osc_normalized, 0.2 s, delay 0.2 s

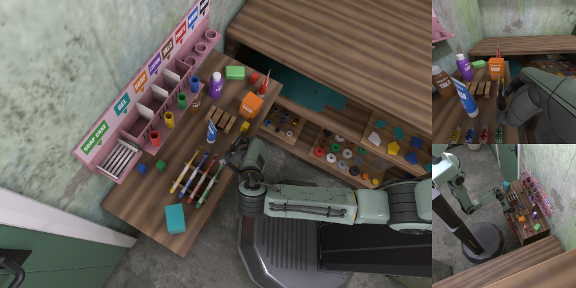R 418 -190 780, 44 -39 -81, -66 -75 0, 21, tips 19 29 149, 20 84 150, 8 53 90, -13 48 80. Camera 504 155 1654, -3 -37 -93, -99 -11 7

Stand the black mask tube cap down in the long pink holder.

[0.000, 0.000, 0.000, 0.000, 0.000, 0.000, 0.79, 0.001, 0.012, 0.000, 0.003, -0.018, 0.000, 0.000, 0.000, 0.000, 0.000, 0.000, 0.000]
